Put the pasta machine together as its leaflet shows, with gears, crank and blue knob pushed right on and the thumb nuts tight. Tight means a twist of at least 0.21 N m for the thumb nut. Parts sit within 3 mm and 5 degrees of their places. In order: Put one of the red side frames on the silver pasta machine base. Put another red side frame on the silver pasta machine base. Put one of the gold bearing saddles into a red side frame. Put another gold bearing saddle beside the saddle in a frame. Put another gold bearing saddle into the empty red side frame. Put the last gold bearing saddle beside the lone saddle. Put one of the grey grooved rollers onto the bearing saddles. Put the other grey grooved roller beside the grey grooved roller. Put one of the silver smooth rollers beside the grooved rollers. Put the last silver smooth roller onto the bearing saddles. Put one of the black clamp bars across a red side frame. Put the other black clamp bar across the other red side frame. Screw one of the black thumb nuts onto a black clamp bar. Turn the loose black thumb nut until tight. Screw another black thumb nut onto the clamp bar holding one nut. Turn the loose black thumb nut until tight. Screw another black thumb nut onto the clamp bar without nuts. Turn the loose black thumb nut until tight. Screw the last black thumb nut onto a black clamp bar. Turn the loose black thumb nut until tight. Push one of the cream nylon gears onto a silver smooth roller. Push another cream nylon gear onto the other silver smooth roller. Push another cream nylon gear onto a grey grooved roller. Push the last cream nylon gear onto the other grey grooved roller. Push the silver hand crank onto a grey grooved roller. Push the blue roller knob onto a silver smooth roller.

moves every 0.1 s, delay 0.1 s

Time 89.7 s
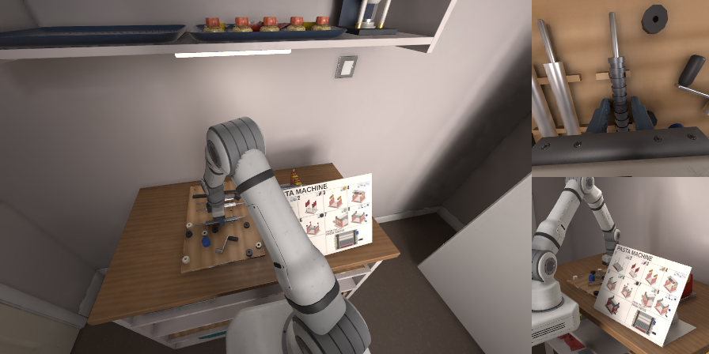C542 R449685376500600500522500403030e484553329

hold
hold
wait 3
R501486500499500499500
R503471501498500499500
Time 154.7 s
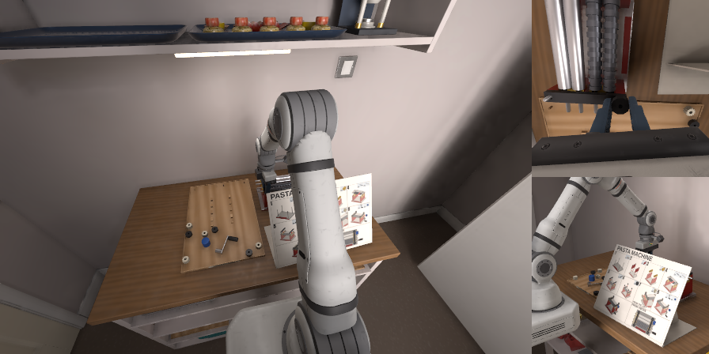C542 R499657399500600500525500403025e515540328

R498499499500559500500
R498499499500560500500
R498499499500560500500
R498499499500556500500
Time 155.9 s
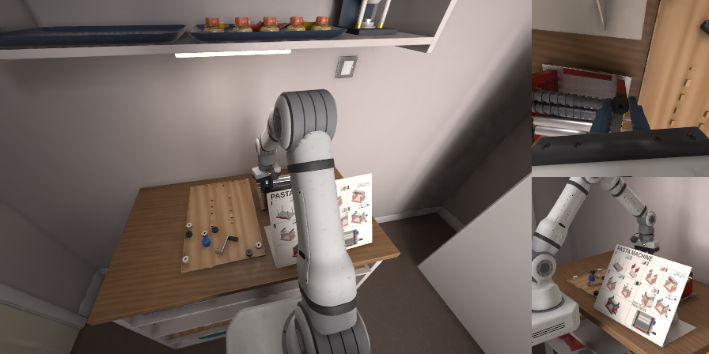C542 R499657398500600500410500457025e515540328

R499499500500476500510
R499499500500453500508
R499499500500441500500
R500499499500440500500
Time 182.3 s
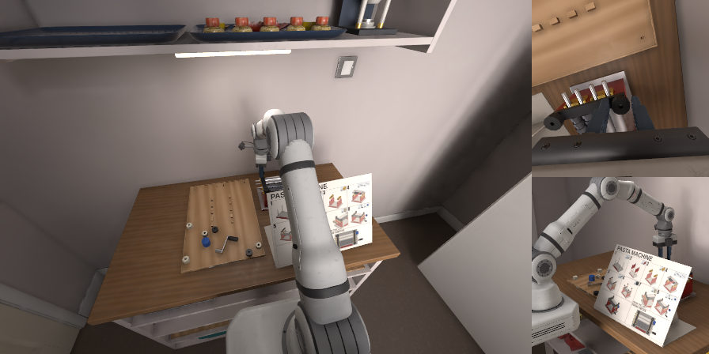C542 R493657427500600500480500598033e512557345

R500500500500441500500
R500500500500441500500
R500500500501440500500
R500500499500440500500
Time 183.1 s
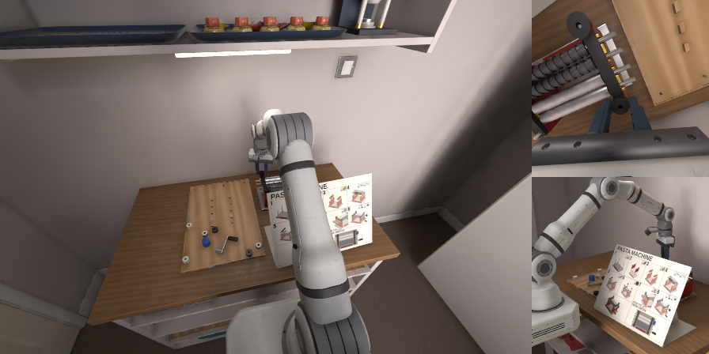C542 R493657426500600500402500520027e512557345

R499500500500559500500
R499500500500560500500
R499500500500560500500
R500500500500559500500
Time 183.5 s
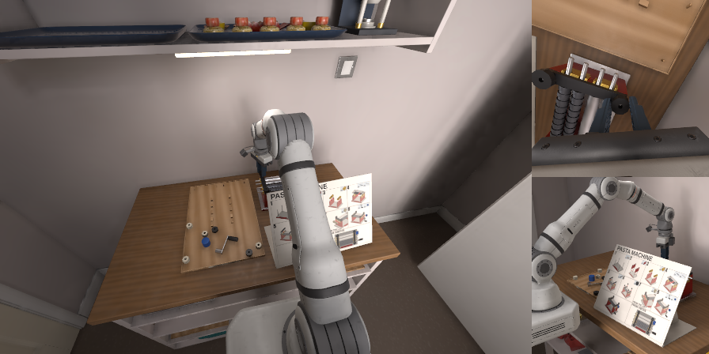C542 R493657427500600500449500586027e512557345

R500500500500559500500
R500500500500560500500
R500500500500560500500
R500500500500559500500
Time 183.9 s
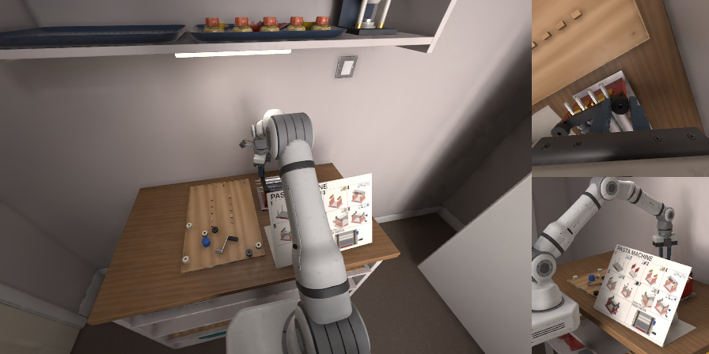C542 R493657427500600500529500596027e512557345

R500499500500559500500
R500499500500560500500
R499499500500560500500
R499499500500559500500
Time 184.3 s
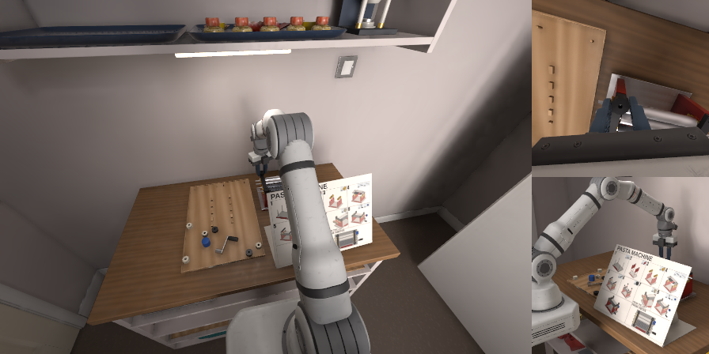C542 R493657427500600500590500543027e512557345

R499499500500559500500
R499499500500559500500
R499499500500560500500
R499499500500560500500
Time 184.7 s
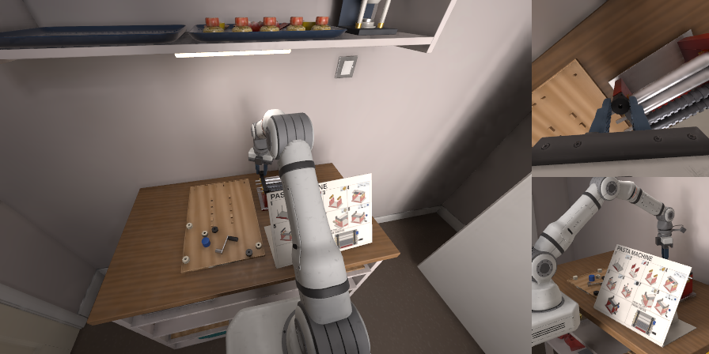C542 R493657427500600500593500463027e512557345

R499499500500559500500
R499499500500559500500
R499499500500560500500
R499499500500560500500
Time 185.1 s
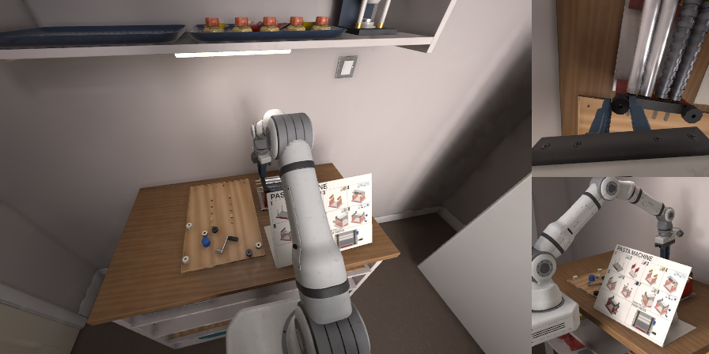C542 R493657427500600500535500406027e512557345

R499499500500559500500
R499499500500559500500
R499499500500559500500
R499499500500560500500
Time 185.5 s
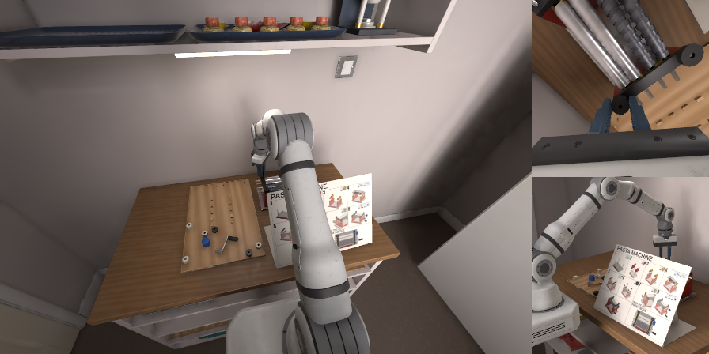C542 R493657427500600500454500411027e512557345

R499499500500556500500
R499499500500536500500
R499499500500515500500
hold
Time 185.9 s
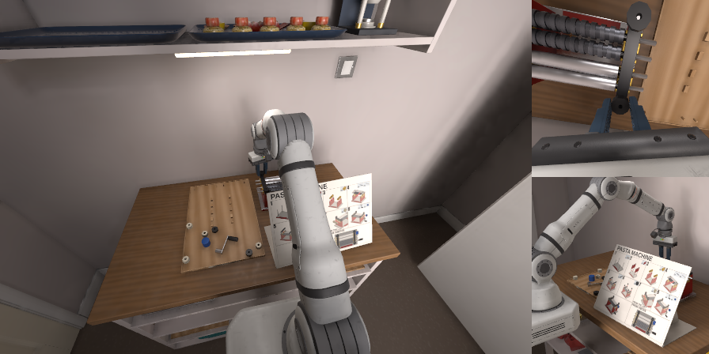C542 R493657427500600500410500456027e512557345

hold
R499499500500476500510
R499499500500453500507
R499499500500441500500
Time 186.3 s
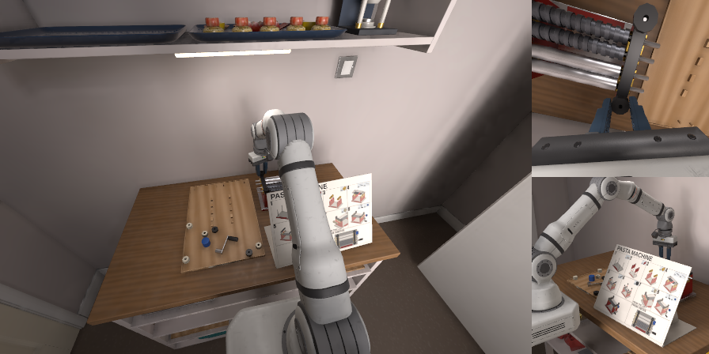C542 R493657427500600500420500440027e512557345

R500499500500440500500
R501500500500440500500
R501500500500440500500
R500500499500440500500
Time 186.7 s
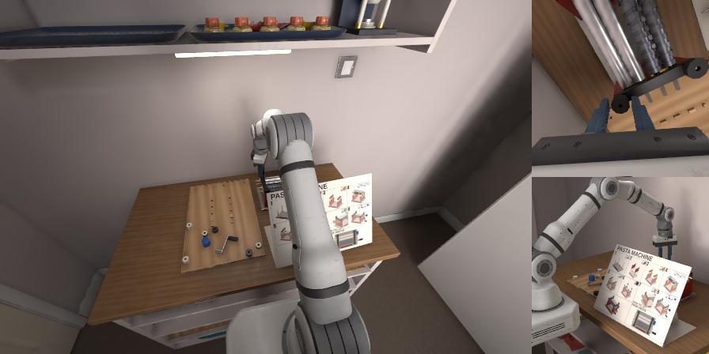C542 R493657427500600500491500400034e512557345

R500499499500441500500
R500499500500441500500
R500500500500441500500
R500500500500440500500
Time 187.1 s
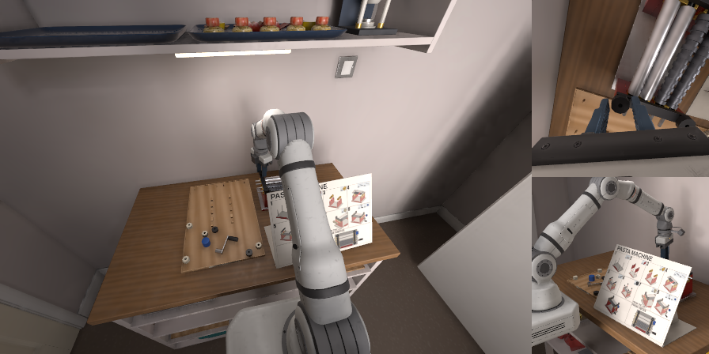C542 R493657427500600500575500434034e512557345

R500500500500440500500
R500499500500441500500
R500500500500441500500
R500500500500441500500
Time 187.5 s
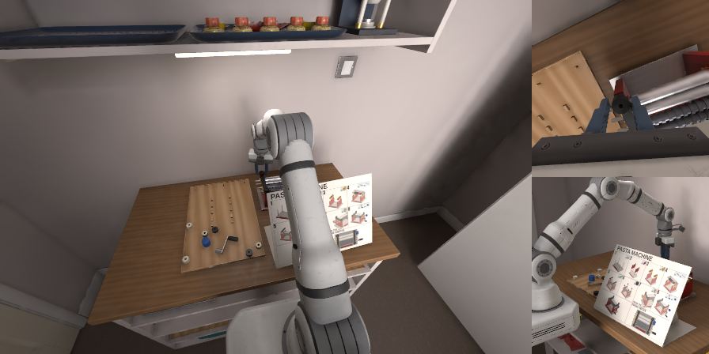C542 R493657427500600500600500501034e512557345

R500500500500440499500
R500499499500440499500
R500499499500440500500
R500500500500441500500
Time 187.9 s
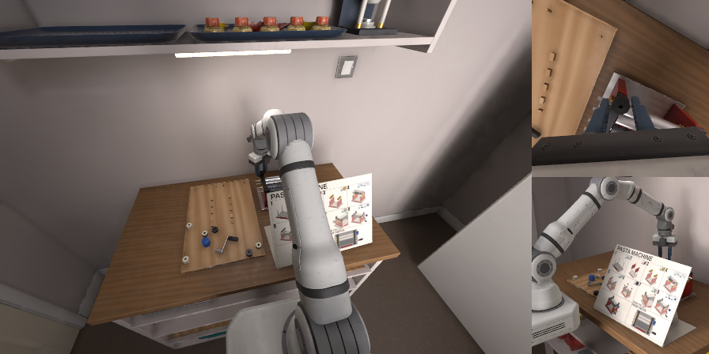C542 R493657426500600500566500575034e512557345

R500500500500441500500
R500500500500441500500
R500499500500441500500
R501500500500441500500
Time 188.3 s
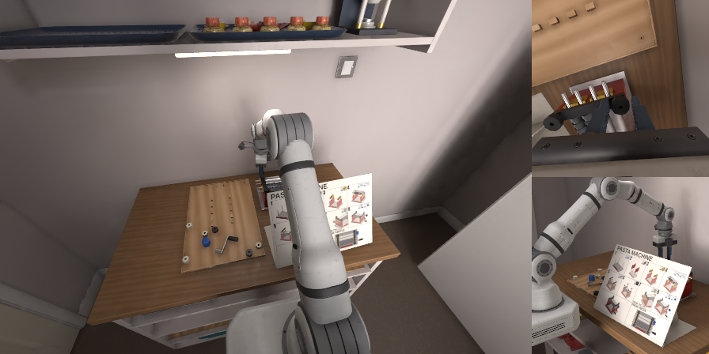C542 R493657427500600500479500598034e512557345

R500500500500440500500
R500500499500440500500
R500499499501441500500
R500500499501441500500
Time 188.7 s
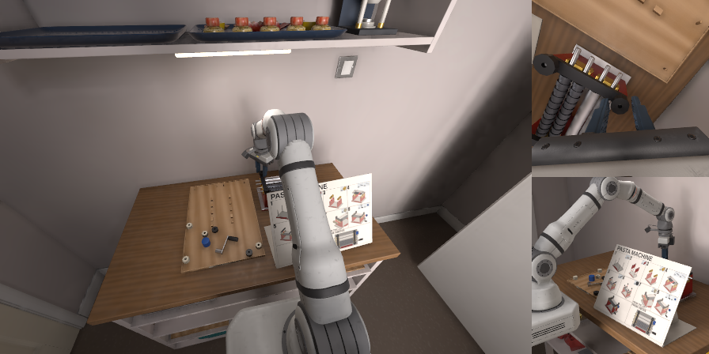C542 R493657427500600499419500559034e512557345

R500500500500448500467
R500500500500486500500
R500499501500529500500
R499499500500554500500
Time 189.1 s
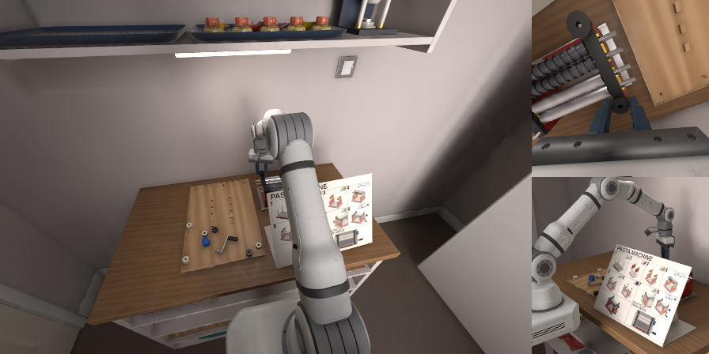C542 R493657427500600500404500529027e512557345

R499499500500560500500
R499499500500560500500
R499499500500560500500
R499499500500560500500
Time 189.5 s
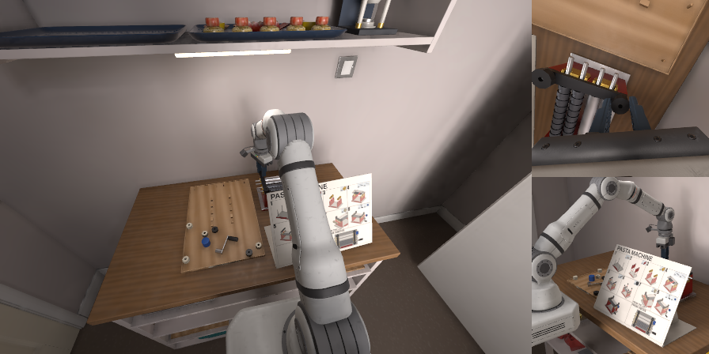C542 R493657427500600500457500590026e512557345

R499499500500560500500
R499499500500559500500
R499499500500559500500
R499499500500559500500
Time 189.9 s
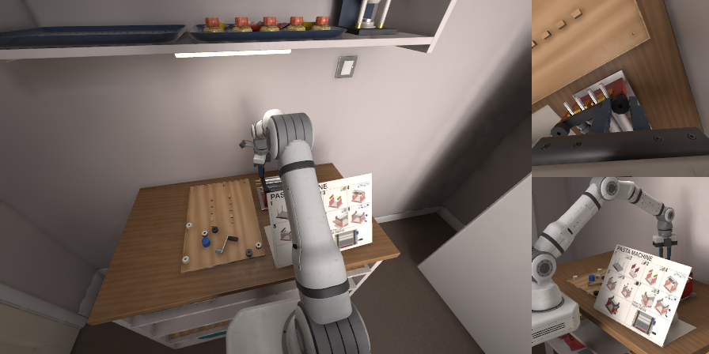C542 R493657427500600500528500596026e512557345

R499499500500560500500
R499499500500560500500
R499499500501560500500
R499499500501559500500
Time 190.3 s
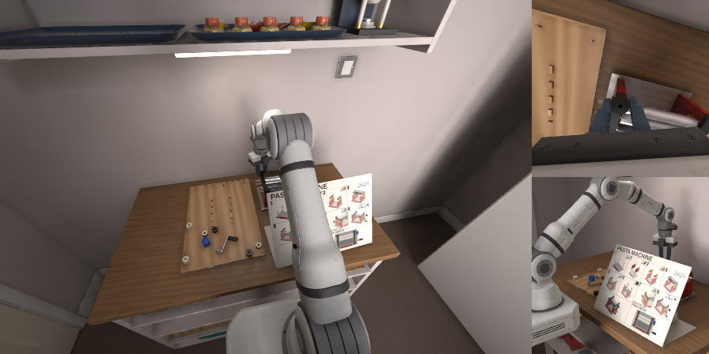C542 R493657427500600499590500544026e512557345

R499499500500559500500
R499499500500559500500
R499499500500560500500
R499499500501560500500
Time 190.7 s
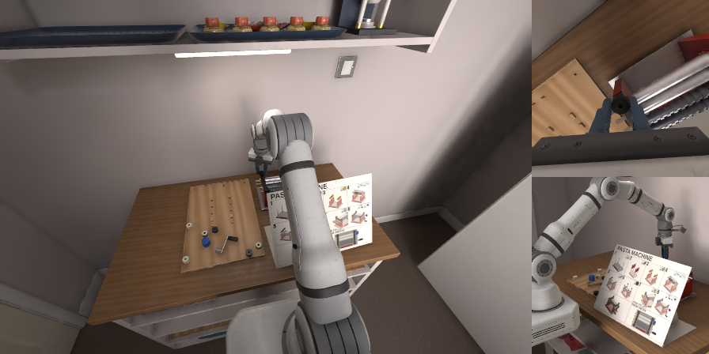C542 R493657427500600499588499453026e512557346

R499499500501559500500
R499499500500559500500
R499498500500560501500
R499498500500560500500
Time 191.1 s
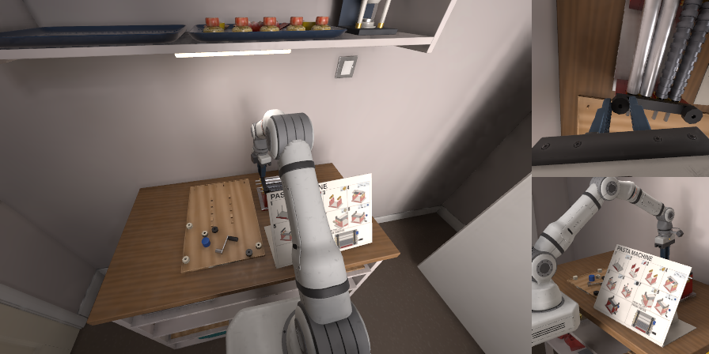C542 R493657427500600500535499406026e512557345

R499498500500559500500
R499498500501559500500
R499498500501560500500
R499498500501560500500
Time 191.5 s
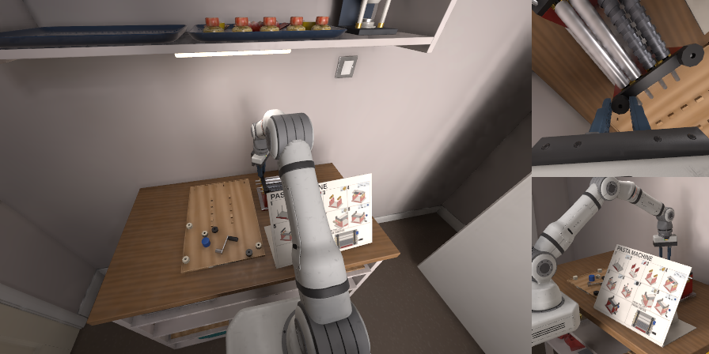C542 R493658426500600499445500416026e512557345

R499498500501555500500
R499498500501536500500
R499498500501515500500
hold
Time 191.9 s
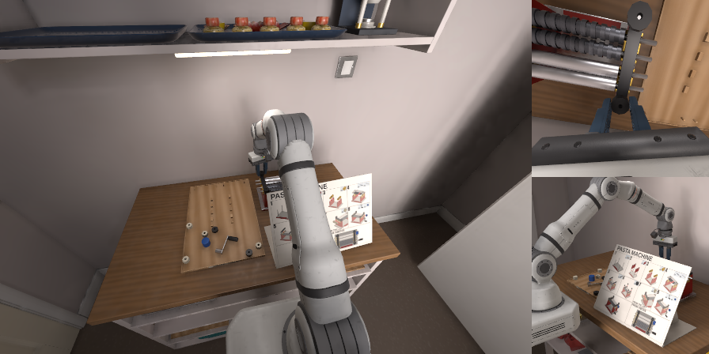C542 R493658426500600499411500455026e512557345

hold
R499498500500477500510
R499498500500454500507
R499498500500441500500
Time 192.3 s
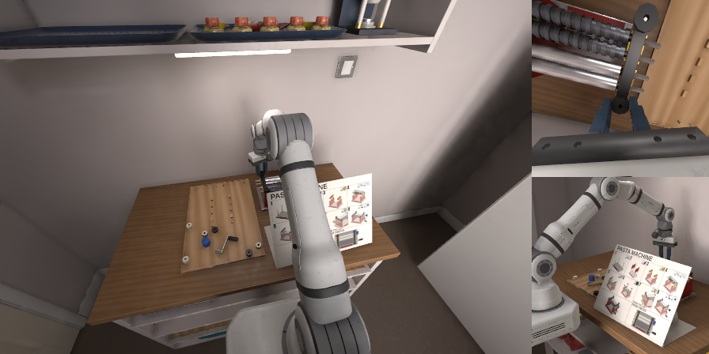C542 R493658427500600499420500440026e512557345

R499498500500439501500
R501500499500439500500
R501500500500440500500
R500500500500441500500
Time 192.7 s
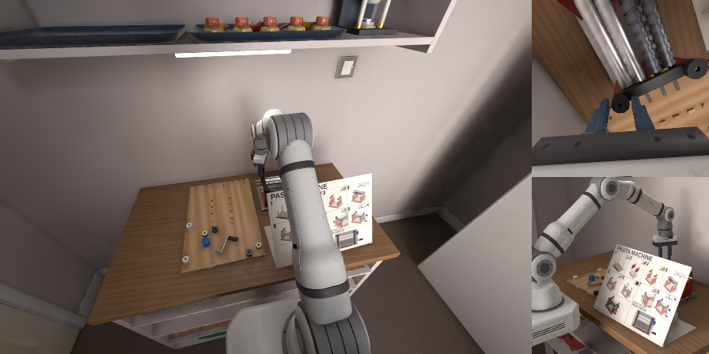C542 R493657426500600500492500400033e512557345

R500500500500441500500
R500500499500441500500
R500499499500441500500
R500499500500441500500
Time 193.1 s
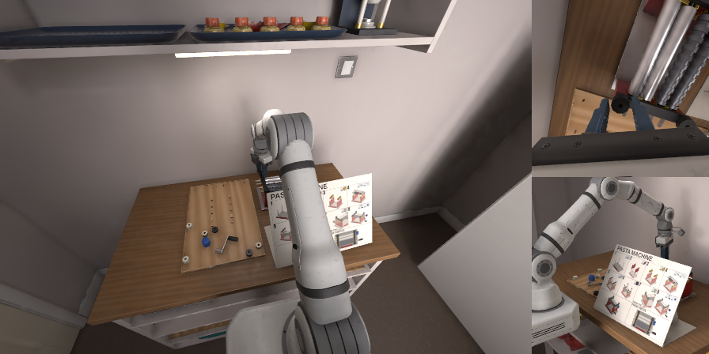C542 R493657426500600500575500434033e512557345

R500500500500441500500
R500500500500440500500
R500500500500440500500
R500499500500441500500
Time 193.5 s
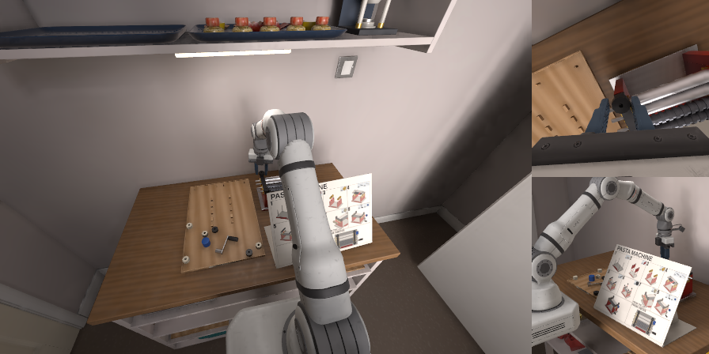C542 R493657426500600500600500501033e512557345

R501500500500441500500
R500500500500441500500
R500500500500441500500
R500499500500441500500
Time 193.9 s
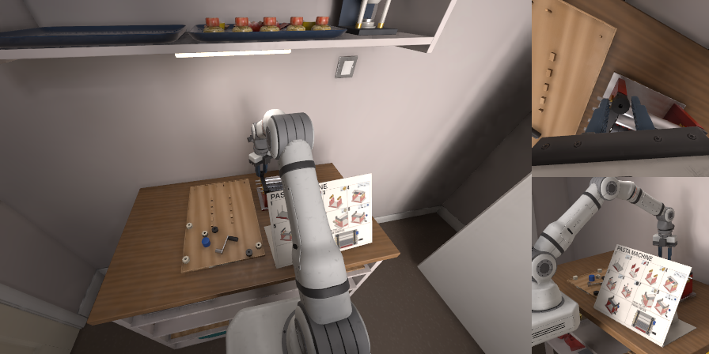C542 R493657427500600500567500574033e512557345

R500499499500440500500
R500500499500440500500
R500500500501441500500
R500500500501441500500
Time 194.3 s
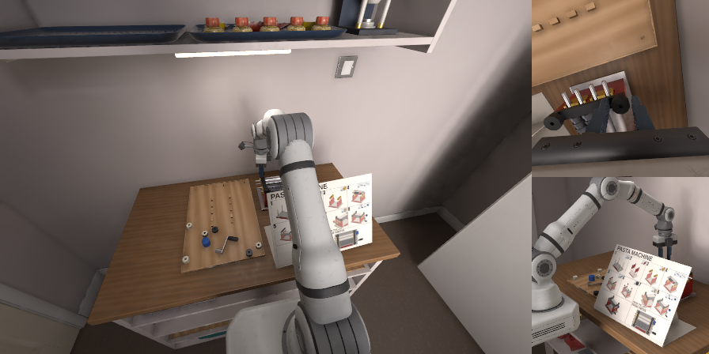C542 R493657427500600499489501599033e512557345

R500499500500441500500
R500499500500441499500
R500500500500441500500
R500500499500440500500
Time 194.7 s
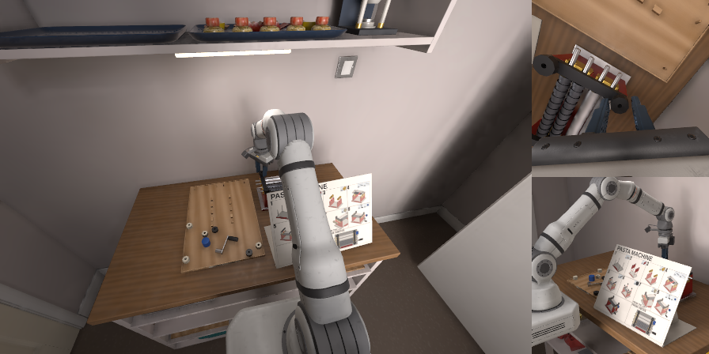C542 R493657427500600500420500560033e512557345

R501500499500448500467
R500500500500487500500
R500500500500530500500
R500499500500554500500
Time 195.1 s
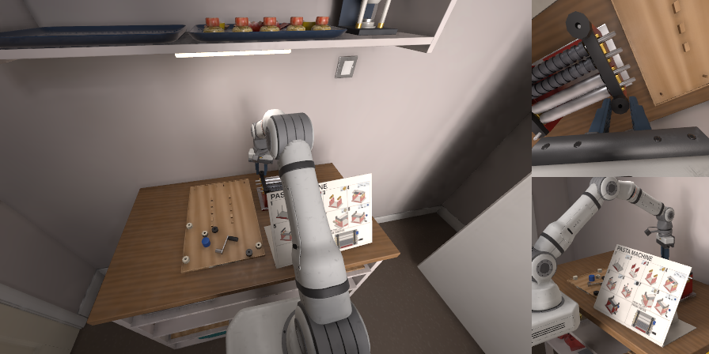C542 R493657427500600499405500530026e512557345

R499499500500559500500
R499499500501560500500
R499499500500560500500
R499499500500559500500
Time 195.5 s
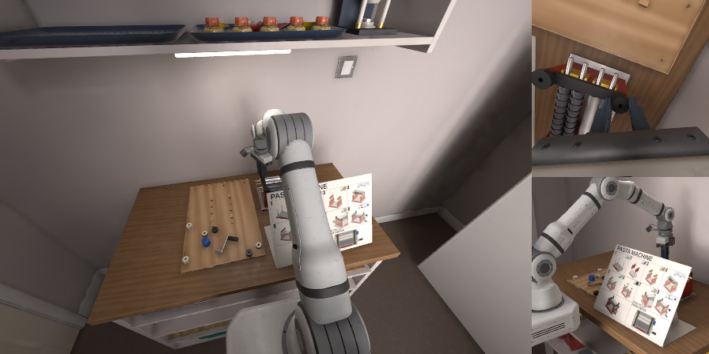C542 R493657427500600500449500586025e512557345

R499499500500559500500
R499499500500559500500
R499499500500560500500
R499499500500560500500
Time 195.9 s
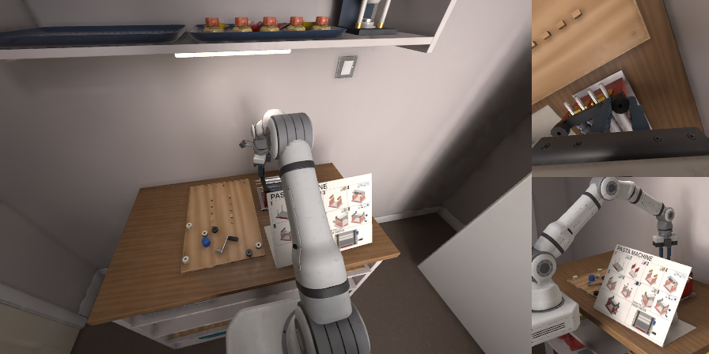C542 R493657427500600500538500592025e512557345

R499499500500559500500
R499499500500559500500
R499499500500559500500
R499499500500560500500
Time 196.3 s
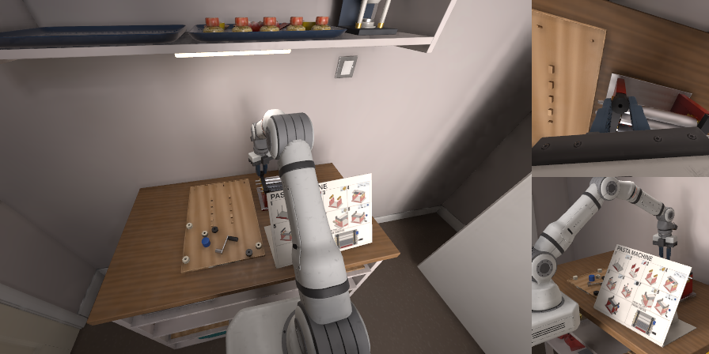C542 R493657427500600500590500543025e512557345

R499499500500560500500
R499499500500559500500
R499499500500559500500
R499499500500560500500
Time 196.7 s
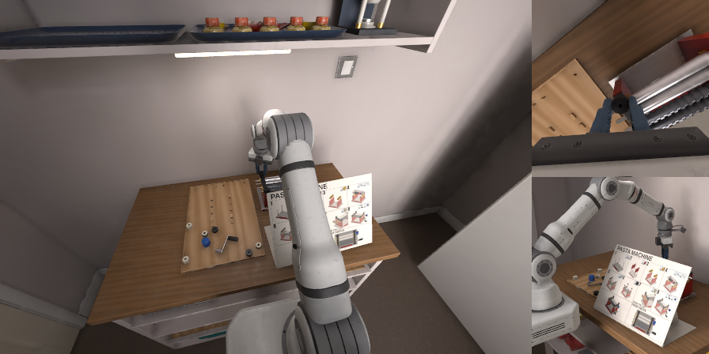C542 R493657426500600500593500463025e512557345

R499499500500560500500
R499499500500559500500
R499499500500559500500
R499499500500559500500
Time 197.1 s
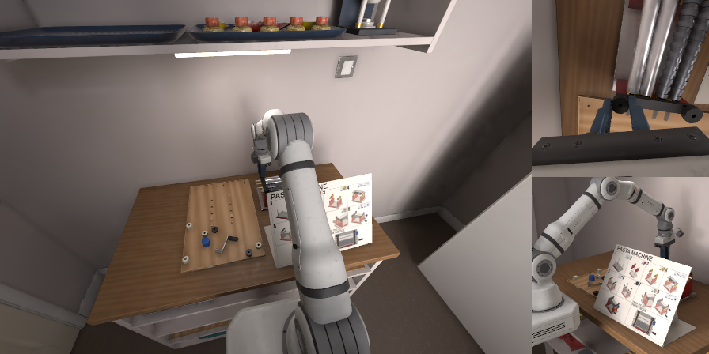C542 R493657427500600500535500406025e512557345

R499499500500560500500
R499499500500560500500
R499499500500559500500
R499499500500559500500
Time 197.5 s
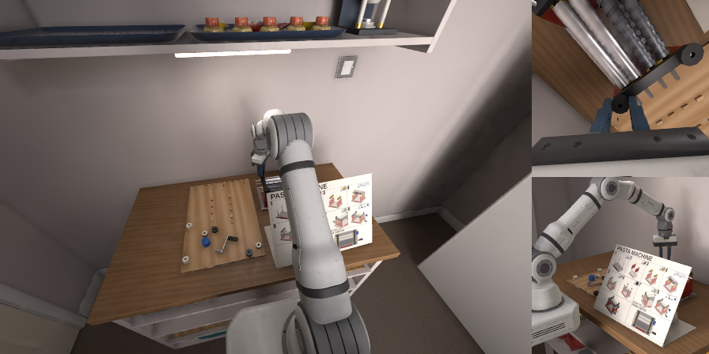C542 R493657427500600500445500417025e512557345

R499499500500556500500
R499499500500537500500
hold
hold
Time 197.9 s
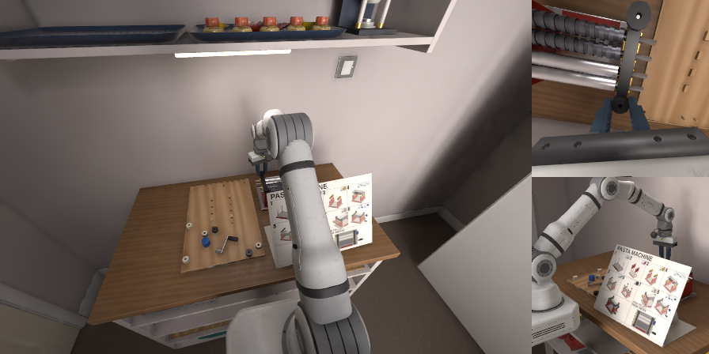C542 R493657427500600500410500456025e512557345

hold
R499499500500477500510
R499499500500454500508
R499499500500441500500
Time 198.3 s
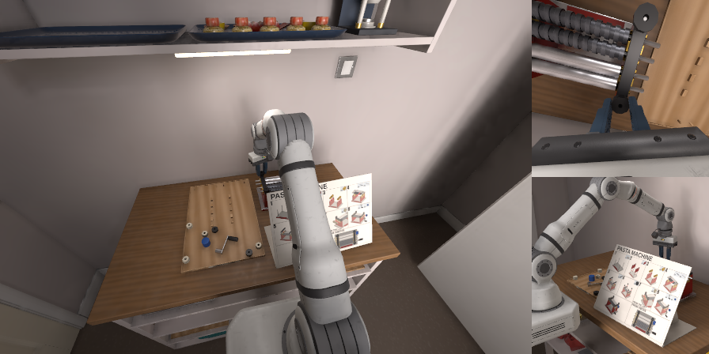C542 R493657427500600500420500440025e512557345

R499499500500439500500
R499499500500439500500
R499499500500439500500
R499499500500439500500
